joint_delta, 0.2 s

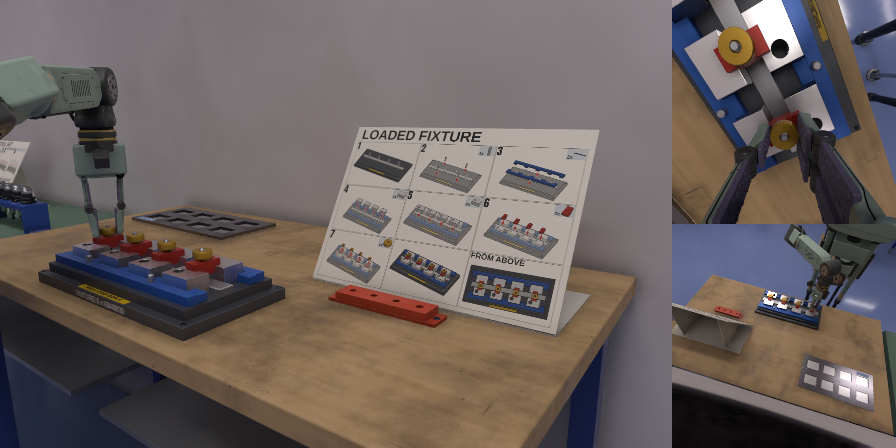R joints 91 112 -64 132 -56 93 160, 517 -85 959, -1 0 -100, -92 38 0, 28. Torso joints 597. Base. Camera 95 -1037 1164, 72 66 -22, 67 -74 -2

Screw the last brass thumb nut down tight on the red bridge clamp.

R488474510498490522399510 B500500500
